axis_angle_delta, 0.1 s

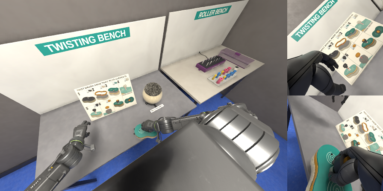R 286 -172 123, 0 0 -100, 84 54 0, 21, tips 13 30 102, 18 64 105, 3 63 104, -11 67 102, -23 70 92. L 469 150 191, 43 -7 -90, -84 32 -43, 41, tips 12 -12 104, 20 -66 106, 5 -67 105, -8 -34 55, -18 -33 50. Base. Head -31 52. Camera 117 -39 790, 53 -32 -79, -52 -85 0

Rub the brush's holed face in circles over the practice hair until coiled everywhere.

right position: 0.0 0.0 0.1; gripper: 0.5; thumb: 0.1 2.8 -1.3; index: 0.0 -0.5 0.0; middle: 0.1 -0.9 -0.2; ring: 0.0 -0.2 0.0
left position: 0.0 0.0 0.0; gripper: 4.2; index: 0.0 0.0 0.0; middle: -0.1 0.0 0.0; ring: 0.0 0.0 0.0; little: 0.0 0.0 -0.1
base: 0.0 -0.9 -0.1
head: 0.1 0.0
